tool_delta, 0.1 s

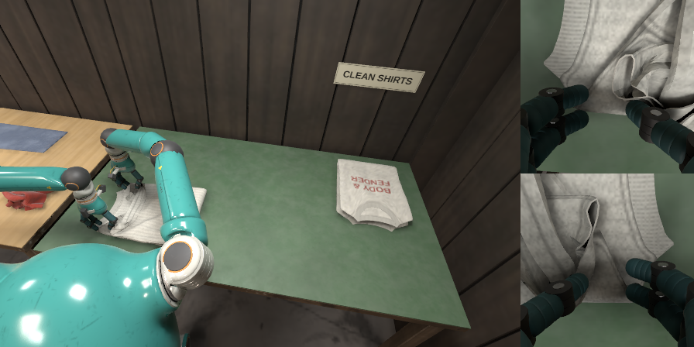R -488 818 761, 0 100 -1, -99 0 11, 30, tips 0 -24 146, 12 23 146, -12 23 147. L -515 816 559, -1 100 0, 99 1 -11, 29, tips 0 24 145, 12 -23 146, -12 -23 146. Base. Camera 1652, 3 69 72, 100 -5 0

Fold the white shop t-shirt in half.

R500500488500500500499t500500500i500500500m500500500 L500500489500500500499t500499500i500500500m500500500 B500500500
